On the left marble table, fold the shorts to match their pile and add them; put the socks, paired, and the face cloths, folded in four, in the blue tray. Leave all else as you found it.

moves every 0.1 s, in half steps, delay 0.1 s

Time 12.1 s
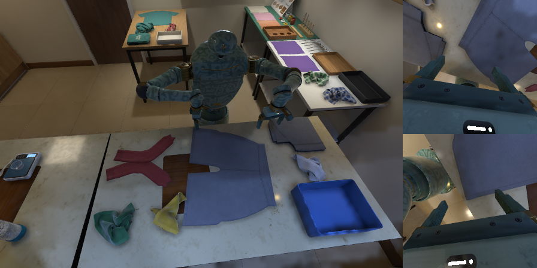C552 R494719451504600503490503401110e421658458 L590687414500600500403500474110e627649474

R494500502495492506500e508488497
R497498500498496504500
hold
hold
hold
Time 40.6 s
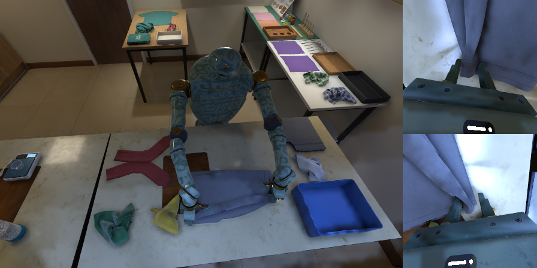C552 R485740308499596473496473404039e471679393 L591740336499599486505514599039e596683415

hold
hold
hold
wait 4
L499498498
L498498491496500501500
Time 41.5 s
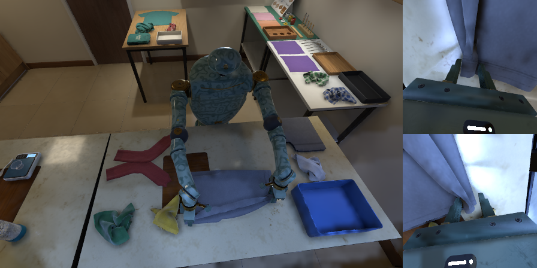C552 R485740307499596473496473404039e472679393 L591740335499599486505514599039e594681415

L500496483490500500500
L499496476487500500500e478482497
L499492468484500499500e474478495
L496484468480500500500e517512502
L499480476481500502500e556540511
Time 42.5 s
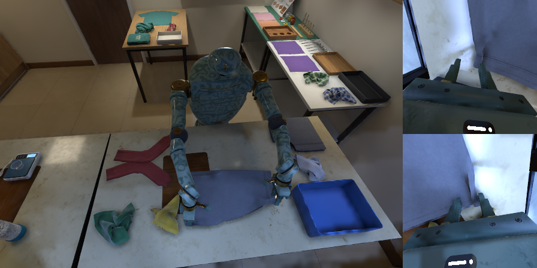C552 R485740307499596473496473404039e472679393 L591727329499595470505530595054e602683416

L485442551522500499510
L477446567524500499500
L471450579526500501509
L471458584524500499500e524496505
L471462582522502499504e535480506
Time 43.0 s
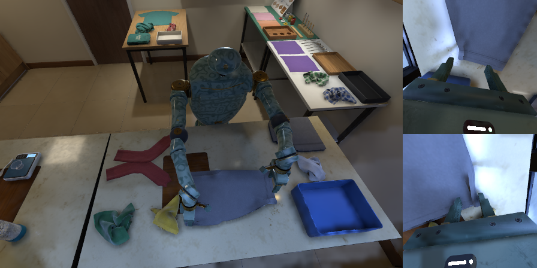C552 R485740307499596473496473404039e472679393 L586712345499599488504512599073e605681417

L474470569517502500500e538468507
L479480553516500501500e529468508
L488492531e515478504
hold
hold
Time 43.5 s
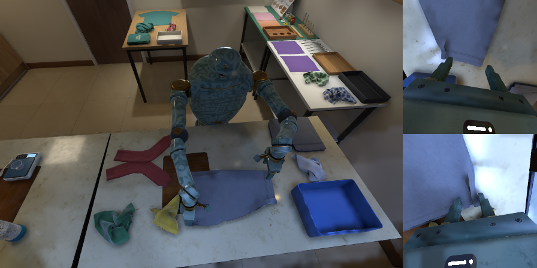C552 R485740307499596473496473404039e472679393 L581707358501600499505501600077e614675418

hold
R501486504 L494500505498494501500
R500474510497496500500 L489500508497488502500
R498458514496494501500 L483502510496480501500
R499448518495492504500e435470503 L477506512493474500500
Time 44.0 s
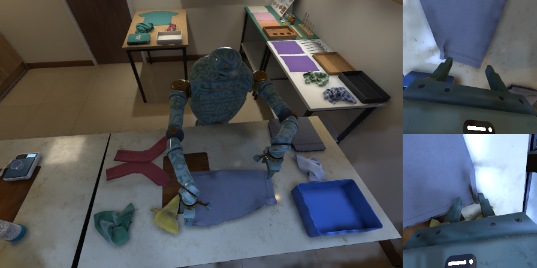C552 R485736309499596471497471404039e466678393 L580707359499600498499502600077e615675419

R502448519495490504500e448466504 L472508513491470502500
R506454518497488502503 L471508514492466503500
R507472512496482505500 L467508512491466504500
R508488507497474510500 L466510511492468506500
R511496504498470511500 L467512510493470508500
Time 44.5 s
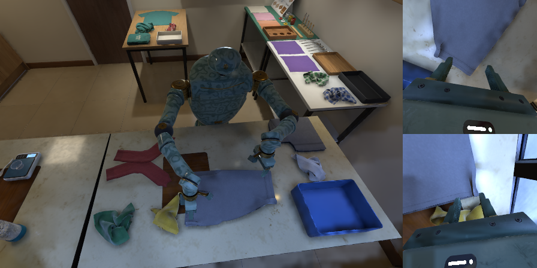C552 R486726313498594467514468406042e453672394 L571710363499599489467510594077e617677420

R515498506498468511505 L467510510494470509500
R518498507498466514500 L467510510493470510500
R519498506498466514503 L464510509492470509497
R524498505498466514500 L466512508493472508497
R526500505498466514500 L466512508493472508500
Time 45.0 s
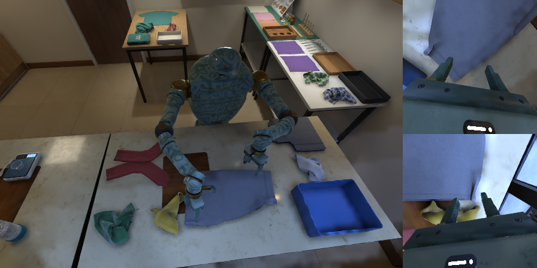C552 R491726314497594465546470416050e454672394 L562713365495598482442512580074e617680420

R528500507498466514500 L464512509493470510500
R530498507500468513505 L464512509493470510500
R535498506500468513500 L465512506492470509500e488516497
R536500505498466514503 L466512505493470508500
R538500507498466514500 L464514505493470508500
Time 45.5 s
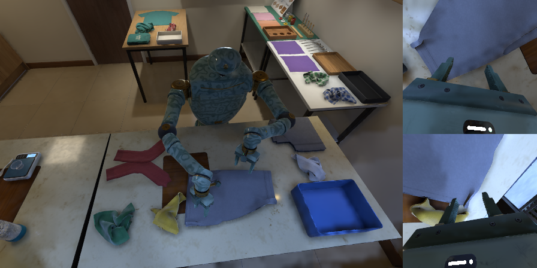C552 R498726315497593463570476433058e458673393 L553717366494596474423511562074e615682420

R542498506497466512503 L464514505492472509500
R545498506497468512500 L464514505492472509500
R548500507498468514503 L465514504493470508497
R548500507500466513500e536496498 L465514504494470509500
R550500507500466513500e537494500 L464514502492470509500
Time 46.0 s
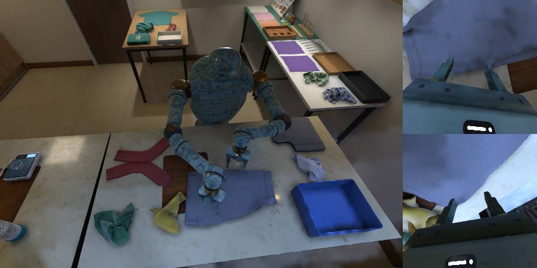C552 R510726316497592461590485459064e465673393 L544721367495594467408508538071e610684418

R556498508498466514500 L462516503492470509500
R558500507497468512505 L463516500492472509500
R552500506497470512500 L467516500493474508500
R548500507498474511500 L470514500495476506500
R539500506499480508500 L477510500495480506500
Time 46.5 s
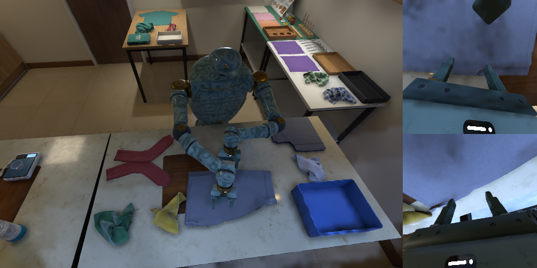C552 R526727317498591458599498490069e478673393 L533726367498591459400502509071e601686417

R531500504499484506500 L483506500496486505500
L490504500
R504498502 L496500501
hold
hold
hold
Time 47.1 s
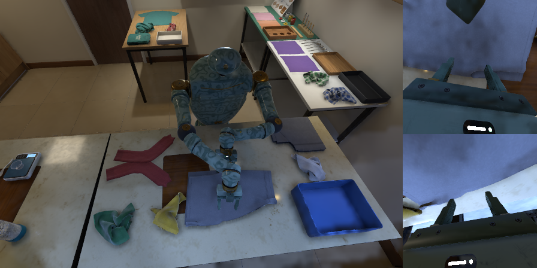C552 R530727318499591458600500497069e482674394 L531727367499591458400500503071e598687416

hold
R499512498 L500512500
R500526497 L500526500
R500540497 L500540500
R499546496 L500546500
R500544497 L500544500
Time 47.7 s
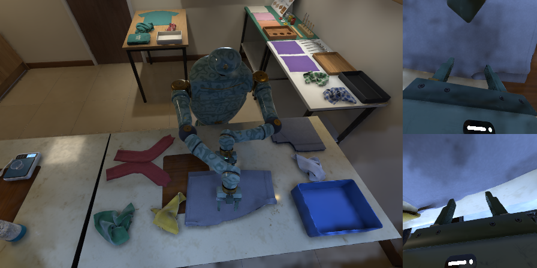C552 R530732317499591458600500496069e483677394 L531732367499591458400500503071e598690417

R499534498 L501536502
R500526500 L501528502
R501522502 L500522503
R501514502 L500514500
R498506501
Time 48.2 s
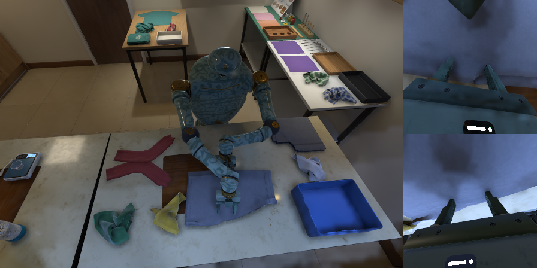C552 R530742316498591458600500496069e486682395 L531742367499591458400500503071e598696419

L498502501
hold
L500500500
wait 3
L500502500
R498504501500500500490 L500504500500500500490
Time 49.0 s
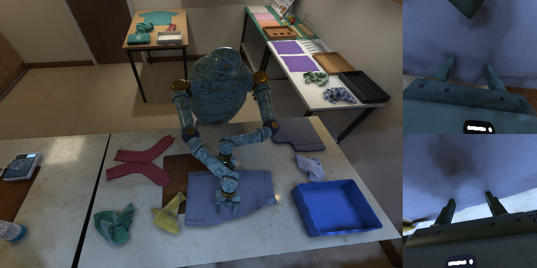C552 R530742316499591458600500496069e486682395 L531743367498591458400500503071e598696419

hold
hold
hold
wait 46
R500504500501500502490 L500502500500500500490
hold
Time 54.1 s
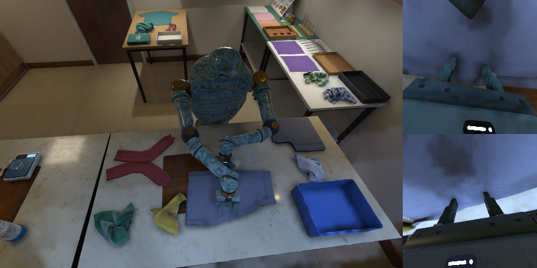C552 R530742316499591458600500497058e486682395 L531743367498591458400500503056e598696419

hold
R498504501 L500502500500500500497
hold
hold
R498504501500500500490 L498502501500500500490
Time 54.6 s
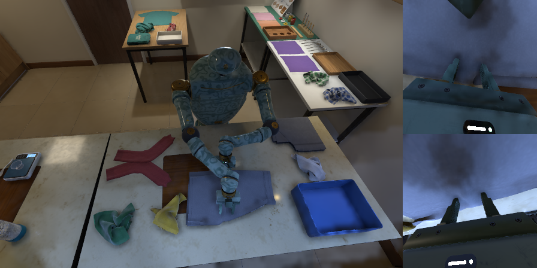C552 R530742316498591458600500497050e486682396 L531743366498591458400500503048e598696419

L498502501500500500490
hold
hold
R498504501500500500490 L501502502500500500490
L500502500500500500490
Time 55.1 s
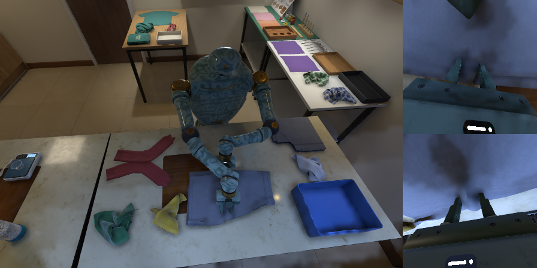C552 R530742317499590457600500497031e486682395 L531743367498590457400500503036e598696419

hold
hold
R498504501503500500490 L501502502500500500490
L500502500500500500490
R500504500500500500500 L500504500
hold
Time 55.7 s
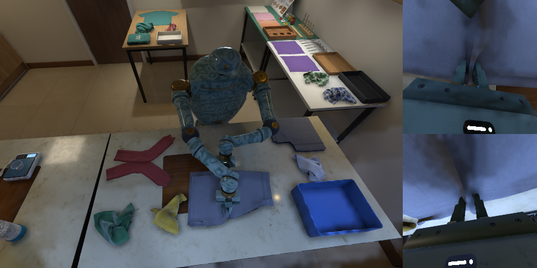C552 R530742317499591458600500497021e486682395 L531743366498590457400500503019e598696419

hold
hold
R498504501500500500490 L500502500502500499490
L500502500502500499490
hold
R499504498500500500497
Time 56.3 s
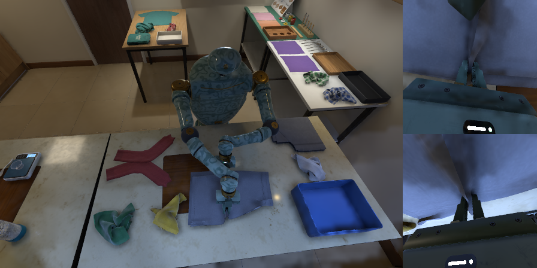C552 R530742317499590457600500497012e485682395 L531743367499590457400501503013e598696419

hold
hold
L498504501501500502508
hold
L500502500500500500500
R500504500501500502504
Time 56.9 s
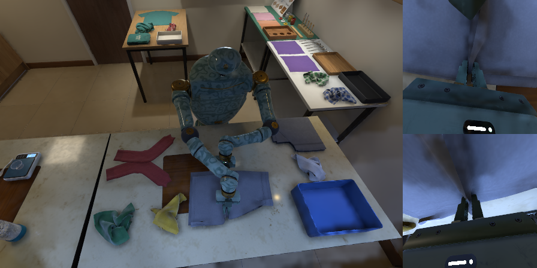C552 R530742317499590457600500497010e485682395 L531743367499591458400500503013e598696419

hold
R500504500502500499496
hold
hold
R500500500 L500500500
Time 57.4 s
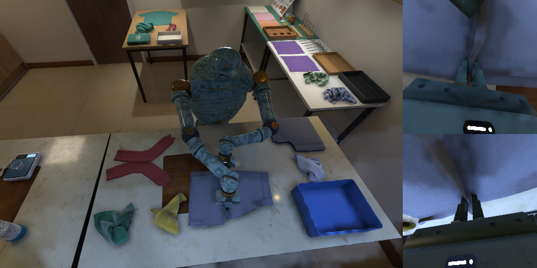C552 R530742317499591458600500497011e486682395 L531743367499590457400500503013e598696419

hold
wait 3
R500500500500500500494 L500500500500500500490
R500500500500500500494
L500500500500500500494
hold
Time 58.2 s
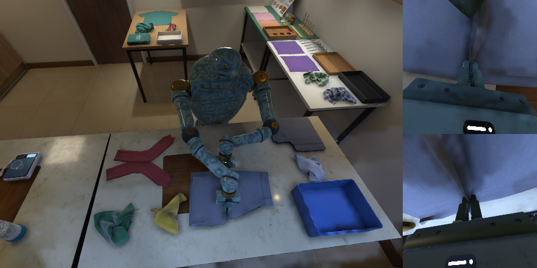C552 R530742316499591458600500497007e486682395 L531743366499590457400500503007e598696419

hold
hold
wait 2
R498492501 L500492503
R498482501 L500482503
R498470504 L498470504
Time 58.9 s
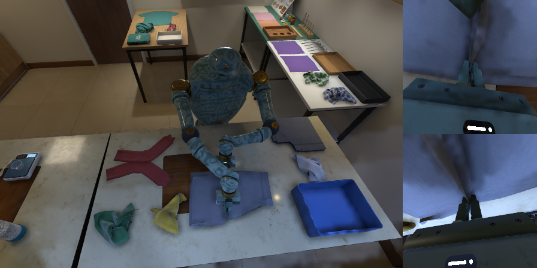C552 R530741317499591458600500497007e485681395 L531742367499590457400500503007e598695419

R499462506 L499462506
R499456506 L499456506
R499456506 L500456507
R499456506 L499456506
R499456506 L498458507
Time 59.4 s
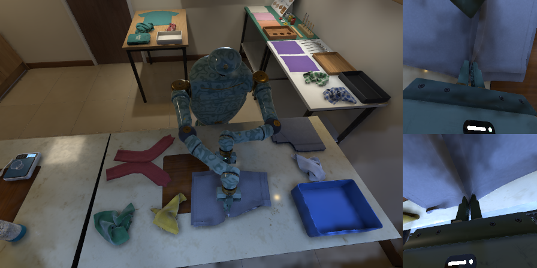C552 R530732318499591458600500497006e482677394 L531732367499590457400500503007e599691417

R499456506 L498456507
R499458506 L499458508
R501464504 L499466506
R500476503 L501474504
R500488503 L500486503
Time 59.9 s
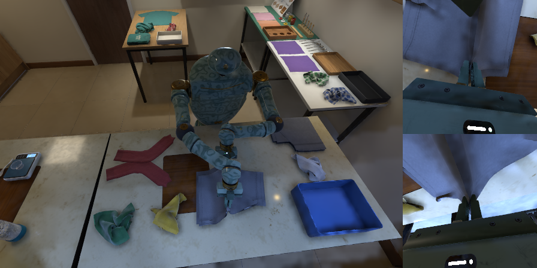C552 R530720319499591458600500497006e480672393 L531721369499590457400500503007e599683416

hold
hold
R500498500
hold
R501496502 L500496503
R500486503 L499484506
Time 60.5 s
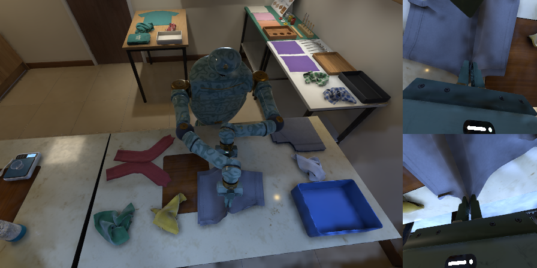C552 R529720319499591458600500497006e480671393 L531720369499590457400500503007e599683416

R498472504 L500470507
R498456507498502501500 L500456510500502500500
R499444508498504501500e498466501 L500444513
R497434510500504500500e497460502 L500432513500502500500
R496430511e497460502 L502426513500504500500
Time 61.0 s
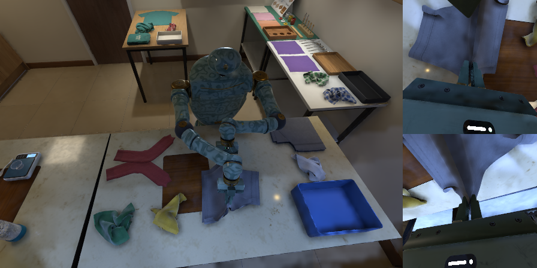C552 R529710320498591458600500496006e479664393 L531710371498590457400500504007e599674415

R496430511500504500500 L503426510
R496430511499506498500 L504428509502504499500
R493426510499512496500 L508426507500510497500
R488424511498518494500 L515426504500518493500
R486426511497522492500 L524428505498522491500e512466506
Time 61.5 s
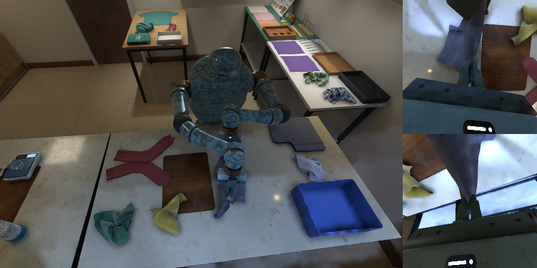C552 R528691323497591458599498489006e478655395 L533691372497590457401502511007e601660416

R483430510498524491500 L528430504498524491500
R483444508498524491500 L527444502498524491500
R485458506496524491500 L527460502497524490500
R484472502496524491500 L528472497496524491500
R486478501496524491500 L524478492496524491500
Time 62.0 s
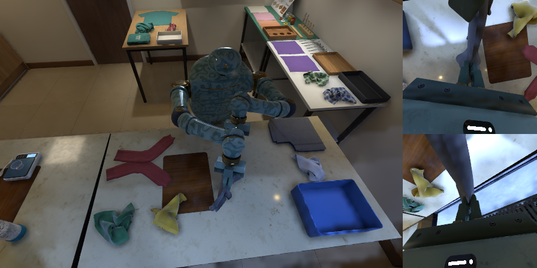C552 R524676325496590456594489468006e476648396 L540676372495590456406511533007e606656417

R484482499494524492500 L523482488496522491500
R484482499494524492500 L524484485496522491500
R484484499494524492500 L524486482493524490500
R484486499494522492500e488486504 L524486479493524490500
R486488498494522492500 L525488476496522491500e503524498
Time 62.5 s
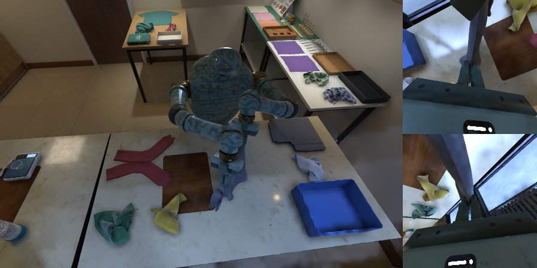C552 R520672325493588454584480449006e473645397 L546672368492588453417520551007e609659418

R487488500493524490500 L524488475496522491500
R488492501493524490500 L522492473494524489500
R488490501494524492500 L520492473493524490500
R491490502494524492500 L518492474494522492500
R494492502492524493500 L518492474492522493500
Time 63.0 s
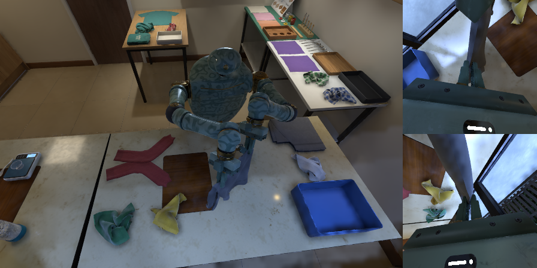C552 R517670324489587451569471434006e472643398 L552670360489586451431529567007e608665417

R494494502492522493500 L516492475492522493500
R492492503491522494500 L516492475491524494500
R494492505489524496500 L515492474491524494500
R494492505489524496500 L514494472489524496500
R494492505491524494500 L514494472489522496500
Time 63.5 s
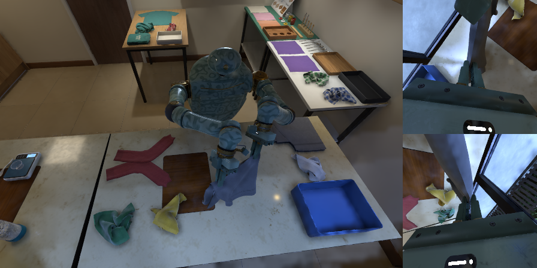C552 R515669325483583447552462423006e471641398 L556669353482584448449537578007e607670416

R492494506492524496500 L514494472491522494500
R496494508492522496500 L513494470491524494500
R496494508491522494500 L511494472489524496500e486516498
R495494506489524496500 L510494470489524496500
R495494506489524496500 L510494470489524496500
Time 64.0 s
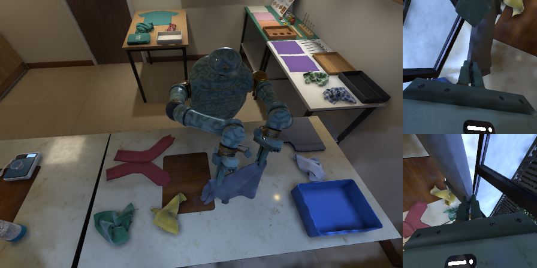C552 R514668326476580445535455418006e472639399 L559668345475580446466545583007e605673416

R496496508492522496500 L510496470491522494500
R496496508492518496500 L510496473491518494500
R495496506493514498500e505486506 L506494481492514496500
R496496505496512498500e508488507 L503494488494510499500
L502496493497506500500
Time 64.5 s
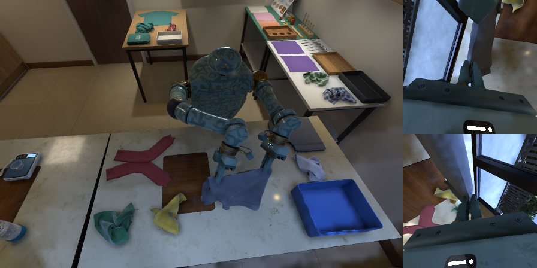C552 R513667327468577445517447417006e474636400 L562667337467577446484552584007e603672415

hold
hold
hold
hold
hold
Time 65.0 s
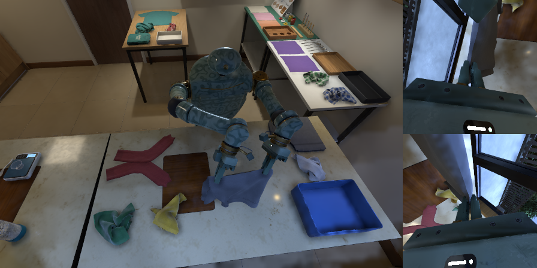C552 R513667327467577445515447417006e474636400 L562667336466577446485553584007e603672415

hold
R500498503 L500498503499500498500
hold
hold
hold
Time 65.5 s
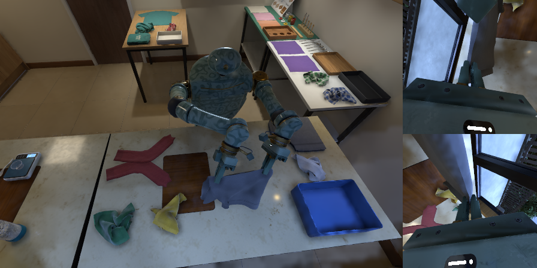C552 R513667327467577445515447417006e474637400 L562667336467577445486553584007e603673415

hold
hold
hold
hold
hold
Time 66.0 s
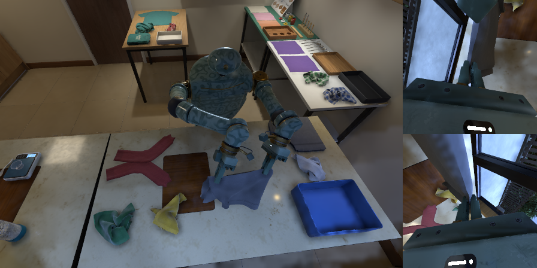C552 R513667327467577445515447417006e475637400 L562667336467577445486553584007e603673415

hold
hold
hold
hold
hold
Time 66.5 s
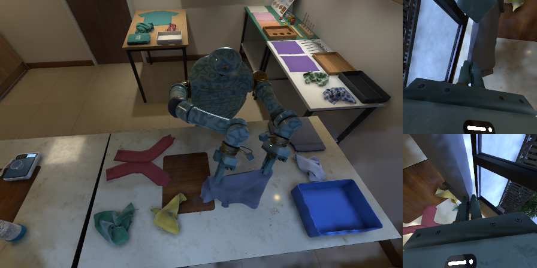C552 R513667327467577445515447417006e475637400 L562667336467577445486553584007e603673415

B499501500
B497505499
L501496504 B495511498
B492517498
B489522498
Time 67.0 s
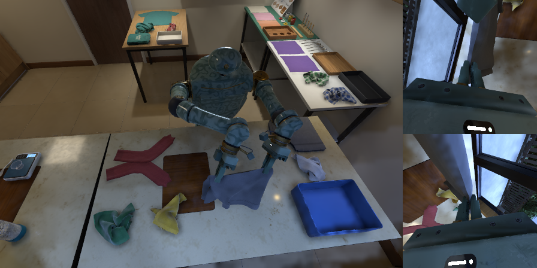C552 R515667329467577445515447417006e478637403 L564667338467577446486553584007e606673418

B486528497
B483533495
B481537495
B479541495
B477545494
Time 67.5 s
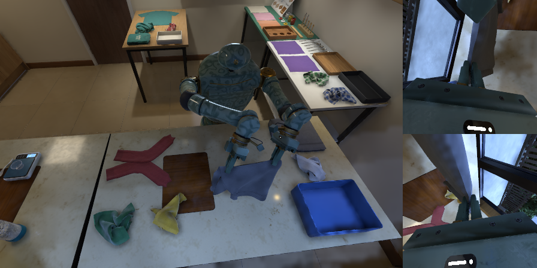C552 R527667341466577446514447416006e492637416 L577667349466577446487553584007e621673429

B476548494
B475551494
B474553493
B472555493
B472556493
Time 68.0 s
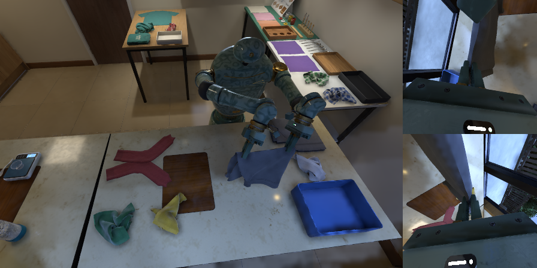C552 R545667357465577446512447416006e510637431 L595667363465577447489553584007e639673441

B472556493
B473555493
B473554493
B473553493
B474551494
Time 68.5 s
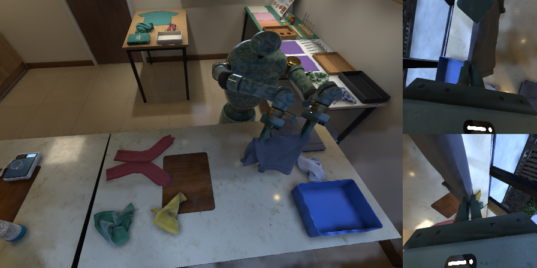C552 R568667376464577447510447416006e535637451 L618667381463577448491553584007e664673458

B476548494
B478545494
B480541495
B482536496
B484532496
